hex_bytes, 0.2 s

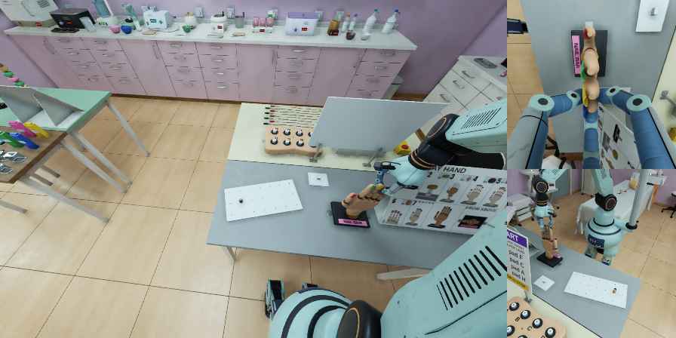R 457 512 294, 0 100 2, 59 -2 80, 11, tips 0 -14 146, 12 6 145, -11 6 145. Base. Camera 763, 0 81 59, 100 0 0

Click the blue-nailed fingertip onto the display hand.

80280F7B17F3800801FFF800800800800800800800800800800800800
